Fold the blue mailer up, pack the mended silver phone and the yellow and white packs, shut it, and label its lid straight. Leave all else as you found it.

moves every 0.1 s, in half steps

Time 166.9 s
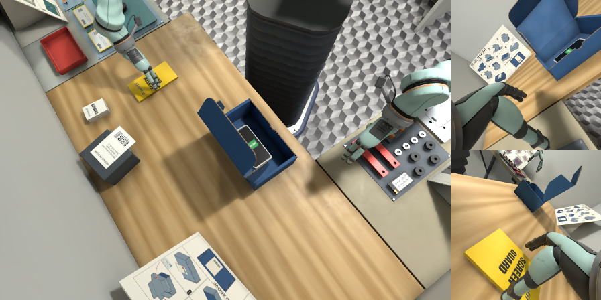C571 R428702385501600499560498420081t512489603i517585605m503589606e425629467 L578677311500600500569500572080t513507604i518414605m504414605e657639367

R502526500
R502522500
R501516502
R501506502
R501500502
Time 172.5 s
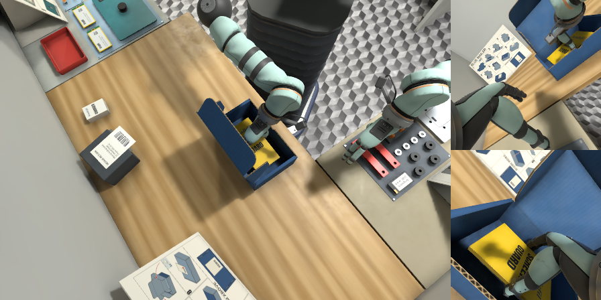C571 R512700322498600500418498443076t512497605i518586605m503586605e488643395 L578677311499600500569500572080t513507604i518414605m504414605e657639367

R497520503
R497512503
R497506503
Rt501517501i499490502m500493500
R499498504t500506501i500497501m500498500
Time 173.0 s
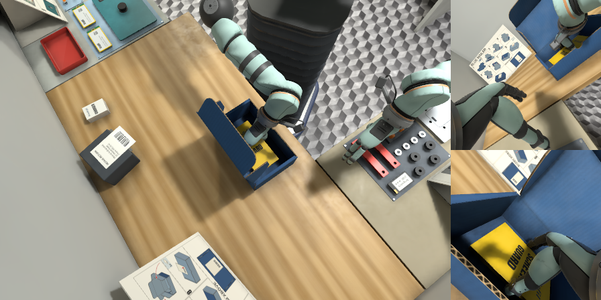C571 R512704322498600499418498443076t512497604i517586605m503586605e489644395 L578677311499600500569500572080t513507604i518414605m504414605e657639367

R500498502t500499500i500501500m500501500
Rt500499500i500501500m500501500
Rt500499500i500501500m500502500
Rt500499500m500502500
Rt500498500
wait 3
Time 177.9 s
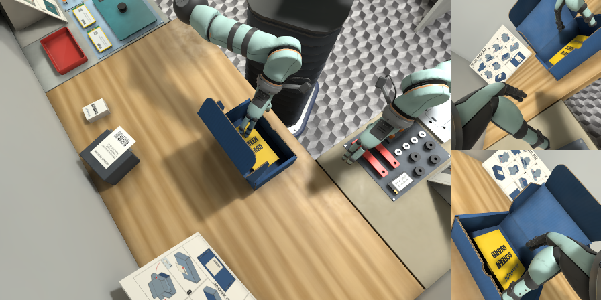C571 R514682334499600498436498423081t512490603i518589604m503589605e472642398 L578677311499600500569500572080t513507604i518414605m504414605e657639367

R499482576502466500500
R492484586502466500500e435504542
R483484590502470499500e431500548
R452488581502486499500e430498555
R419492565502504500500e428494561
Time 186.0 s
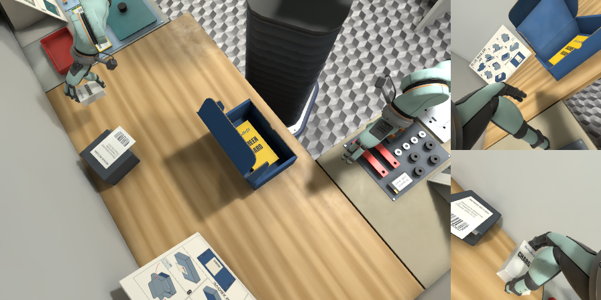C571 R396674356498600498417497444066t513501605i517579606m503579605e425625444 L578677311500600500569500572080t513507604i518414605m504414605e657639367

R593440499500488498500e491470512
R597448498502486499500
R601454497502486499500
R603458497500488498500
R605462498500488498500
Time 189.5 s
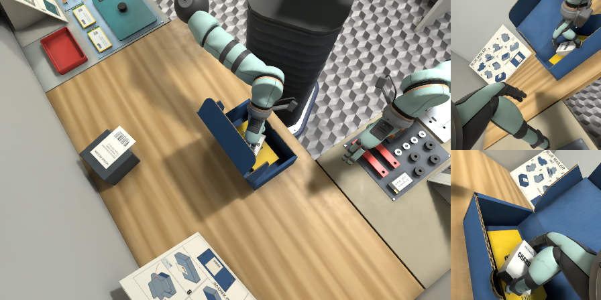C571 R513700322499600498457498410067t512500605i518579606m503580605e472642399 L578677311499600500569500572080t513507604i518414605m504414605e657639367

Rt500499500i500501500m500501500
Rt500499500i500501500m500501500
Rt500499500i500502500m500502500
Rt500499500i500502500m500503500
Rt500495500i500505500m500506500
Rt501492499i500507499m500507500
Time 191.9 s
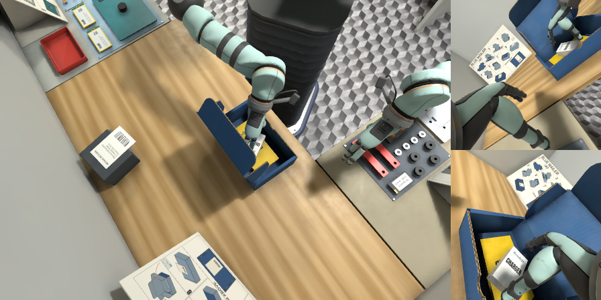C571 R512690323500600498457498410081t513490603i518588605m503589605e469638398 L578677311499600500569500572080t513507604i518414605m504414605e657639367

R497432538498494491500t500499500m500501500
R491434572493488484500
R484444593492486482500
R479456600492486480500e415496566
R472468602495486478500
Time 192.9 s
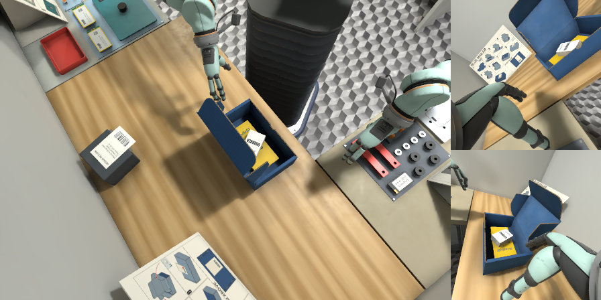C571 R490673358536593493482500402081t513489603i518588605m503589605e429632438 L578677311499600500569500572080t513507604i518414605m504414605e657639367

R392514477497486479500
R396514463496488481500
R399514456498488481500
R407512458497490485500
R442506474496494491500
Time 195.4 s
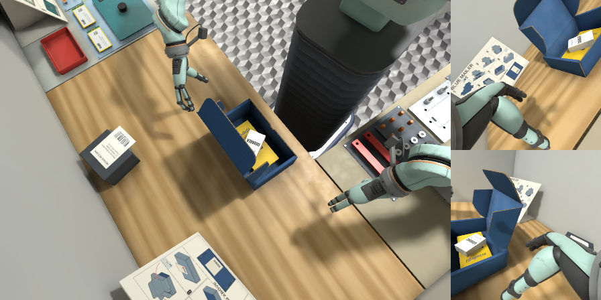C571 R473677353548585478458499409081t513489603i518588605m503589605e472626456 L568677278500600500590500543080t513507604i518414605m504414605e661639303

hold
hold
hold
hold
hold
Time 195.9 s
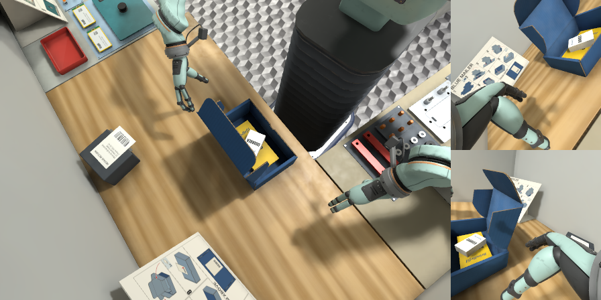C571 R473677352548585478459500409081t513489603i518588605m503589605e472626455 L569677278499600500590500543080t513507604i518414605m504414605e662639303

hold
R507528497494490488500 L469472528492498515500t500495500i500502500m500504500
R513558489491482477500 L437450549483498529500t500489500i500508500m500510500
R512566484490480471500 L426444554480498532500t500487500i500510500m500512500
R509558479492482473500 L426444554482496533500t500488500i500510500m500512500
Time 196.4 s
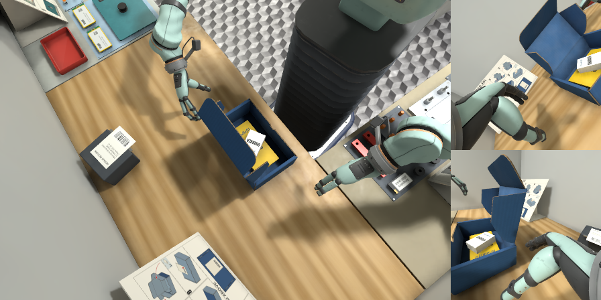C571 R475689350564574480470501404081t513489603i518588605m503589605e476638450 L555668287481597488587522544060t513496604i518423606m504424605e657644305

R514542466493488484500 L427444557482496535500t500494500i500510500m500507500
R524528452 L429444557482496535500t500495500i500504500m500505500
R541520448 L431444558482496535500i500503500m500504500
R552516453 L431444558480498534500i500499500m500501500
R537510472 L431444558480498534500t500492500i500505500m500502500
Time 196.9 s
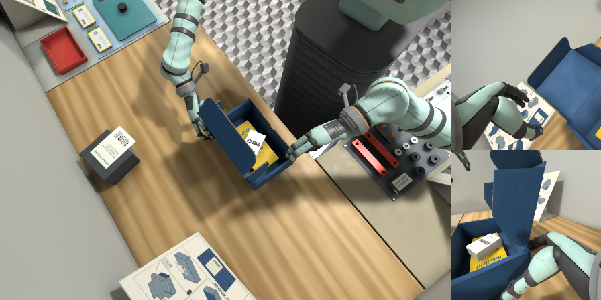C571 R485696337569570482474500403081t513489603i518588605m503589605e481647436 L534652301453583471573555539047t513490604i518429606m504431605e640660311

L433446560480496534500t500499500i500503500
L433448560480496534500t500493500i500504500m500503500
L433448558480498534500t500503500i500500499m500501500
L434452554482498535500
L437454551482498535500i500499500e436514538
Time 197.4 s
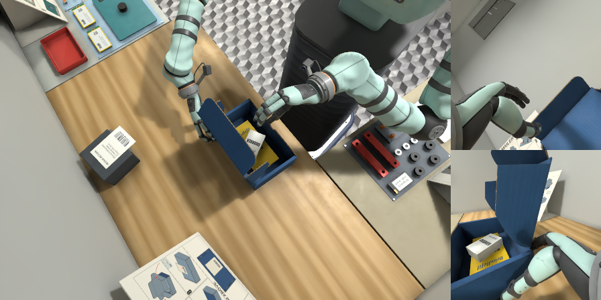C571 R485697337568571481474500404081t513489603i518588605m503589605e482648435 L514638316431558456550581529042t513488604i518432605m504433605e620670324

L436458547480496534500e438506535
R502496500 L435464542480496534500e439500531
L434470536480498534500e443488515
L432478527480498534500e443480507
L431488515482498535500e444478512
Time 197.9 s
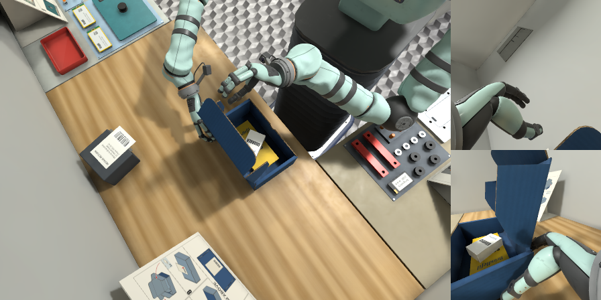C571 R485696337568571481474500404081t513489603i518588605m503589605e482648435 L495629324420525445521597513044t513489604i517432605m504433605e603668330

L437496506483498531500e445478514
L463498502488498518500
hold
L504496499500500502500
hold
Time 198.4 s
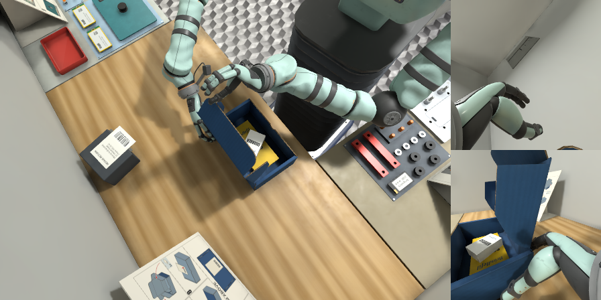C571 R485696337568571481474500404081t513489603i518588605m503589605e482647435 L487629324419511443509599506044t513489604i517432605m504433605e595665332

hold
hold
hold
R502496499 L504496499
R505496497 L507494497
hold
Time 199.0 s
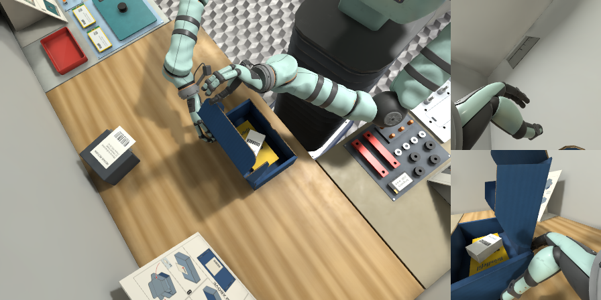C571 R485696337568571481474500404081t513489603i518588605m503589605e482647435 L488629324419511443509599507044t513489604i517432605m504433605e596665332

hold
hold
R509498504500502500500 L505516503496502507500
R515498508 L511534507493502513500
R513496505 L512532509494502509500
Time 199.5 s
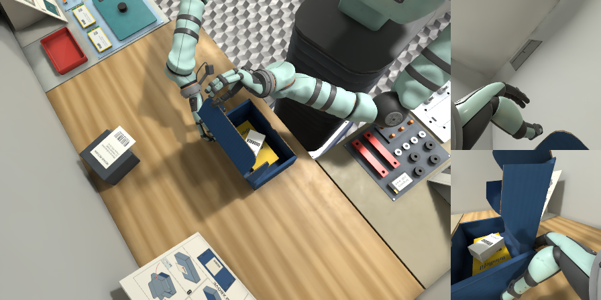C571 R487697338568571481473500404081t513489603i518588605m503589605e482648436 L489633325418505444504600503044t513489604i517432605m504433605e597666332

L513524507
Ri500502499 L513520507
L515520508
L515524508
Ri501502499 L513526507
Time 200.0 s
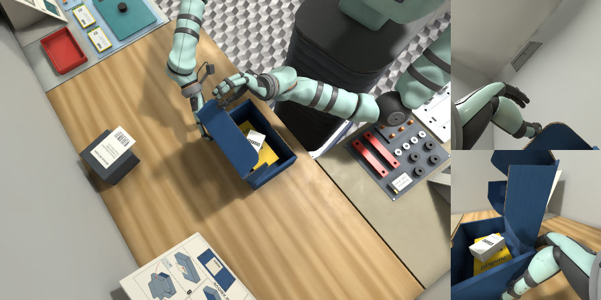C571 R487696338568571481473500404081t513489603i517588605m503589605e481648437 L492640327417504444504600503042t513487604i517432605m504433605e600669333

Ri501503499 L511528505t500503500
L508530502500500498500t500504500
Ri501503499 L502528499509500488500
L499524496516500475500t500505500
Ri500499500 L497512495519500470500t499506500
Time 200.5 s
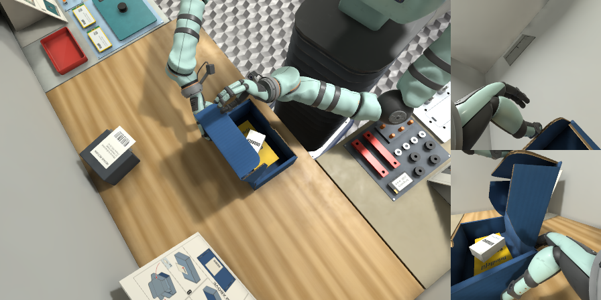C571 R487696338568571481473500404081t513489603i518590604m503589605e482648437 L492648327419519445516598511042t514487604i517432605m504433605e603671336

Ri500499500 L497502495519500470500
L497498495519500470500e492502508
L495496495519500470500t499506500m500499500
L495496497519500470500
L495496497521500470500t499507500i500498500m500498500
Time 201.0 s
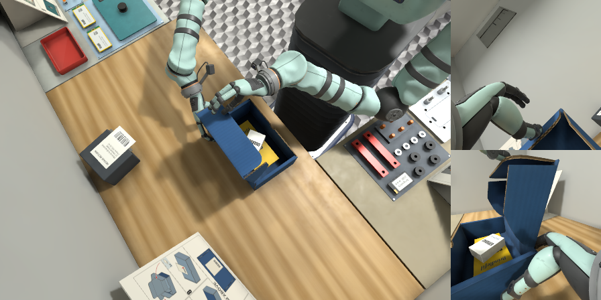C571 R487696338568571481473500404081t513489603i518588605m503589605e481648437 L490649326429552452543586529045t513490604i517432605m504432605e601672339

Ri500502499 L495498495521500470500t499507500e471480491
L493498494519500470500t499508500i500497500m500497500e468472478
L493500494519500470500t499508500e464468477
Ri500503499 L493500494521500470500t499508500i500497500m500497500e461468481
L493500494520500468500t499508500e461466483
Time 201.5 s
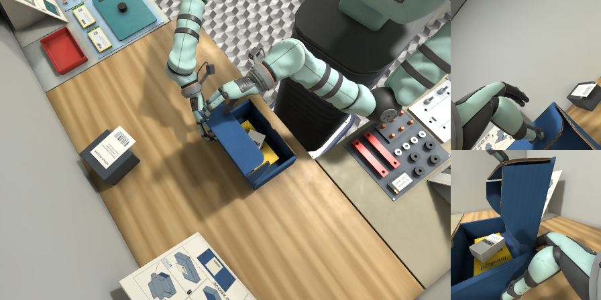C571 R487696338568571481473500404081t513489603i518589604m503589605e481648437 L489651325448578465564563544054t512495605i518428606m504428605e593665335

L493502494520500468500t499508499i500497500m500497500e460464485
Ri500501500 L493502494521500470500e462462485
Ri500499500 L493504494521500470500t500505499i500497500m500497500e462460485
L493506494519500470500e464458486
L493506494519500470500t501502500e466456486
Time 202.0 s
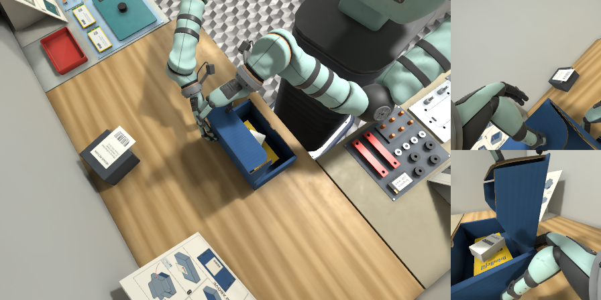C571 R487696338568571481473500404081t513489603i518589604m503589605e481648437 L487653324474595482578532553065t512502604i518425606m504425605e583655331

L495506495519500470500t501500500e466454486
L497506495519500470500t501498501e470454489
L499508498521500470500t501497501e472452489
L500508498521500472500t501496501e472450489
L500510498519500472500t501496500e473448492
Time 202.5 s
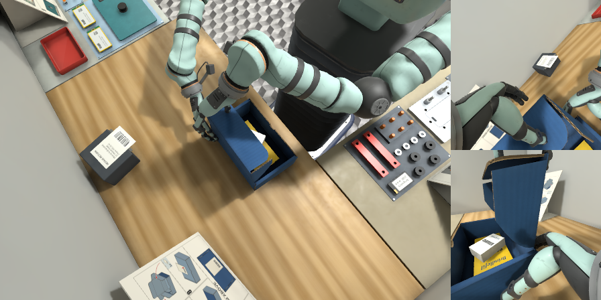C571 R487696338568571481473500404081t513489603i518589604m503589605e481648437 L486656323502600501583498556063t512501605i518424606m504425605e574642328

L500508498519500474500t501496500e473448494
L502504500512500484500t501496500e482468496
Lt501496500
R502496500 L502498500500500500500
Lt501496500
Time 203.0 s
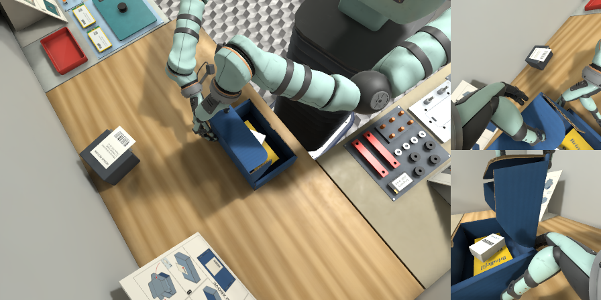C571 R487696338568571481473500404081t513489603i518589604m503589605e481648437 L486658323513599509582484555060t512497604i518424606m504425605e570635327

L504498501
hold
Lt501496500i500502500m500503500
L507500504500500500500t500495500i500501500m500501500
L513500507t500489500i500505500m500503500e506502493
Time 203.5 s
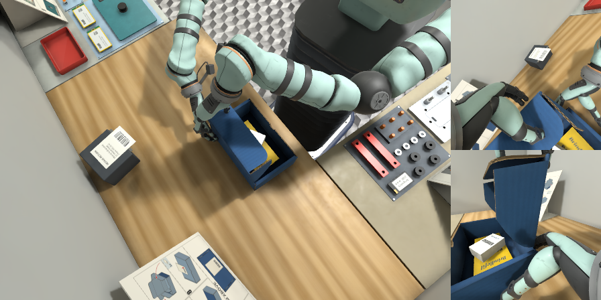C571 R487696338568571481473500404081t513489603i518589604m503589605e481648437 L487658324514599509582483555056t512494604i518426606m504426605e570635327

L517500508500500500500t501483500i500509500m500505500e509502488
L521502509t501483499i500510500m500506500e514506485
L525504514497500505500t501482497i500512499m500508499e522514478
L532506520493500513500t500505500i500501500m500502500e534520471
L542512524487500520500t500509501e547530466
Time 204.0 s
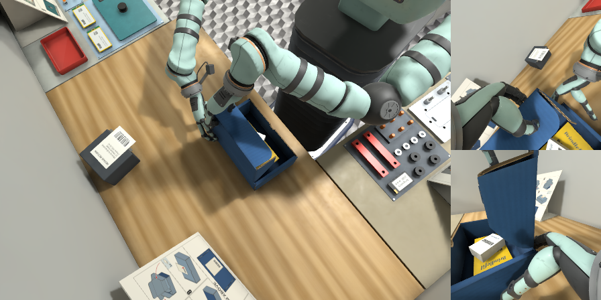C571 R487696338568571481473500404081t513489603i518589604m503589605e481648437 L492658327510599506582488556034t513480604i518435605m504434605e576637321

L548518530483500527500t500512501i500497500e556546472
L550522532481500530500t500509500i500498500e557556483
L548526530480500532500t500505500e558554489
L545532529480500532500
L541536526478500532500
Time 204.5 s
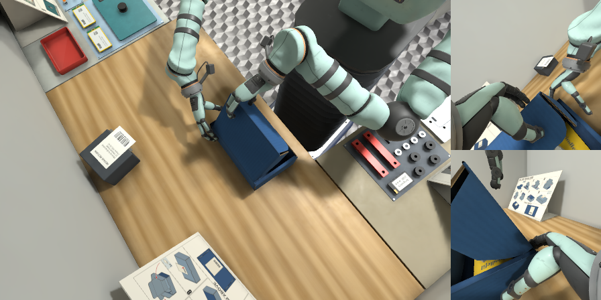C571 R487696338568571481473500404081t513489603i518589604m503589605e481648437 L504666335480597486580525555049t513494604i518432605m504432605e591651317

L538538523478500532500t499499500
L534542522481502530500t499497500
L525542516487502520500t499496500
L514540509493500511500t499496500e523512499
L509534506t500496500
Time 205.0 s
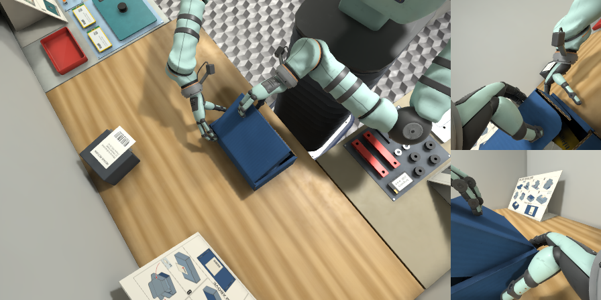C571 R487696338568571481473500404081t513489603i518590604m503589605e481648437 L510676339463589474574545550047t512492604i518432605m504432605e602658317

Ri500499501 L509526506499502506500t500496500
L507522504t500495501
L507520504500500502500t500497501i500501500
Ri500498501 L507516504500500500500t501493500i500504500m500502500
Ri501497501 L505512503500500498500t501492499i500505499
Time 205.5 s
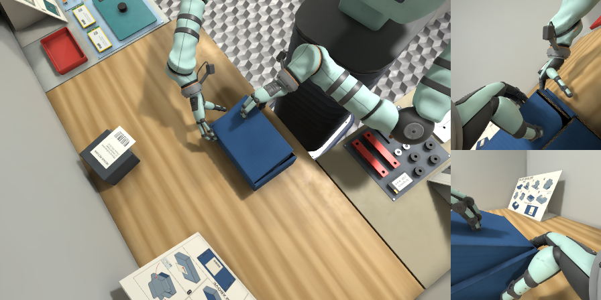C571 R487696338568571481473500404081t513489603i517591604m503589605e481648437 L511682340462589474573546550047t512492605i518432605m504432605e605660318

Lm500503500
L502502500i500504500
Ri500497501
hold
L502500500
Ri501496501 L503504503505500495500
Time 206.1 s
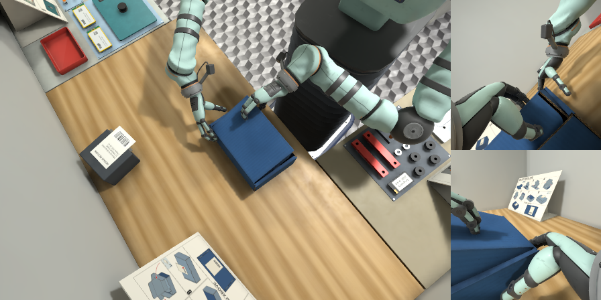C571 R487696338568571481473500404081t513489603i518590604m503589605e481648437 L511683340463589474574545550045t513490604i518433605m504433605e605661318

L507510504509500490500t500493500
L507510506512502482500t500495500i500501500m500501500e492496500
L504508507516500475500t500497500e485494503
Ri500496501 L504508507519500474500t499499500
Ri500495501 L505508505519500474500t500501500i500499500
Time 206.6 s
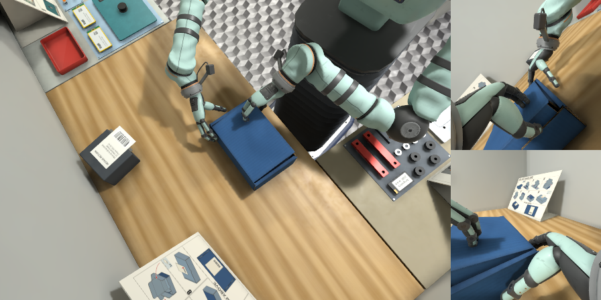C571 R487697338568571481473500404081t513489603i518588604m503589605e481648437 L513686342482597487580522555042t512488605i518434605m503432605e602660319

Ri500494501 L503508503516500475500t500499500m500501500
Ri500494502 L501508502516502477500
Ri500494502 L502508500512500482500t500501500i500499500m500499500
Ri500494502 L502506500509500488500m500499500
Ri500494501
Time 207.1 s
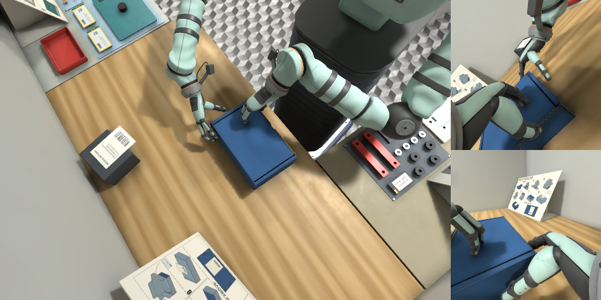C571 R487696338568571481473500404081t513489603i518583606m503589605e481648437 L513689342498600499583502556043t512489605i518433605m503432605e599660321

Ri500494501 L502494499
L502472499e491490494
Ri499496501 L502450500e485486494
L502460500
hold
